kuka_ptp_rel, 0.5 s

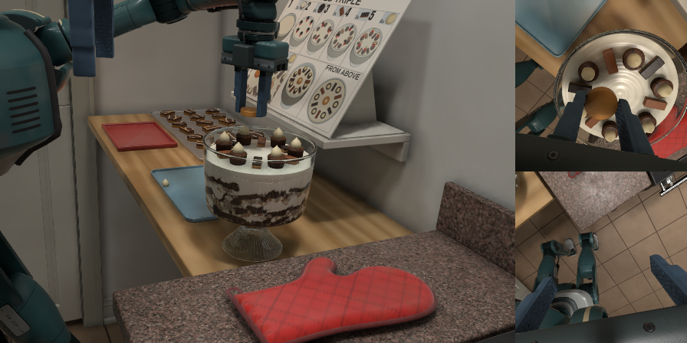R joints 159 61 -110 111 -43 116 -125, 280 -281 394, 0 1 -100, 0 -100 -1, 110. L joints 114 16 -95 76 -68 97 -69, 488 45 264, 0 0 -100, 77 -64 -1, 36. Torso joints 400. Camera 391 -877 487, 12 93 -35, 99 -10 7

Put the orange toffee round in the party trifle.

L: PTP_REL {A1 -3.57, A2 -5.31, A3 -1.14, A4 -4.60, A5 -2.25, A6 -2.87, A7 0.01}
L: GRIP(33.3)
